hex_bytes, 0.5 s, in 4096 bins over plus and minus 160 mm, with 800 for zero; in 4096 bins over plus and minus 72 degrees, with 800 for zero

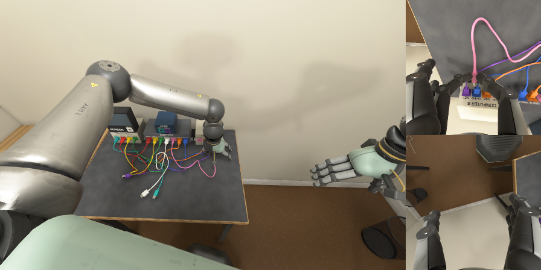R 412 425 194, 0 100 0, -97 0 25, 126, tips 0 -75 145, 23 74 147, 0 74 147, -23 74 147. L 54 610 424, 8 97 21, -99 6 10, 6, tips 0 15 144, 23 -77 145, 0 -9 146, -23 -77 146. Base. Camera 701, 0 75 67, 100 0 0

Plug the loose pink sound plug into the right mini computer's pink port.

8048057FD800800800000800800800800800800800800800800800800540B9C9E2800800800FFF8008008008007F4801800800800800800800800800800
